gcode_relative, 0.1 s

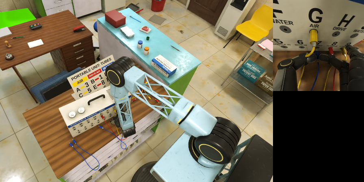R 638 -5 46, 68 -32 -66, -29 -94 16, 6, tips 0 -18 159, 30 95 176, 0 11 161, -30 94 177. Base. Camera 147 449 1303, 36 -47 -80, -70 -71 9

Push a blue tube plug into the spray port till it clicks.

G91 G1 X1.0 Y0.0 Z0.0 A0.0 B0.0 C0.0 S0.0
